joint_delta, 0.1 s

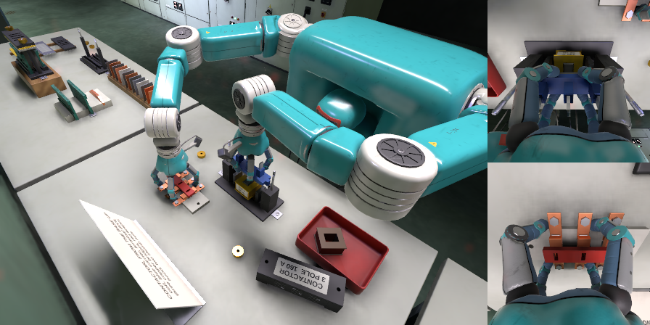R joints 77 47 -79 88 88 -79 3, 505 -207 13, -1 -1 -100, 61 80 -1, 79, tips 0 -46 123, 46 0 123, 0 47 123, -46 0 123. L joints 94 13 -74 90 -88 88 58, 357 -69 100, 0 1 -100, 80 -60 0, 43, tips 0 27 123, 27 0 123, 0 -29 123, -28 0 122. Torso joints 456. Base. Camera 670 288 588, -45 -55 -70, -79 61 3

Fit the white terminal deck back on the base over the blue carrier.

R500499500499500499500485t500517497i472500494m500472494r528500494 L497498497497497497498486t500483493i475500489m500525489r525500489 B500500500
